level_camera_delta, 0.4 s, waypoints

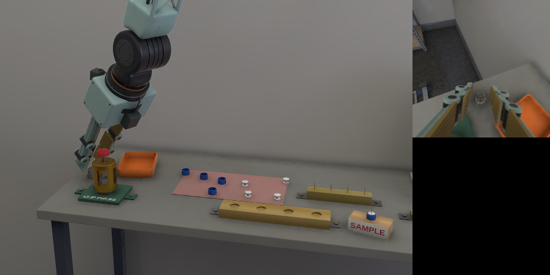R -266 491 1221, -42 82 39, 68 0 73, 40. Camera 544, 0 34 94, 100 0 0

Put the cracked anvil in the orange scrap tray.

R500513500500500500500
